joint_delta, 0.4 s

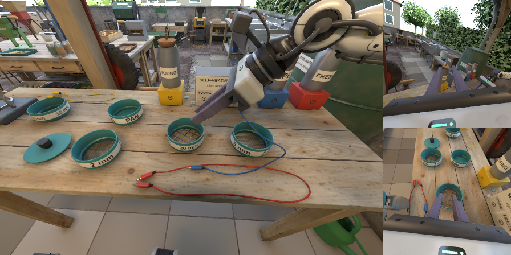R joints 115 37 -98 108 -60 52 -13, 437 22 987, 11 63 -77, 98 -18 -1, 30. L joints 169 101 -114 105 123 -66 -173, 425 394 1247, 80 -59 -10, -51 -76 41, 30. Torso joints 244. Base. Camera 152 9 1217, 71 8 -70, 11 -99 0

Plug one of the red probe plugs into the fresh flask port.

R424404577438587581288500 L500500500499500500500500 B500500500
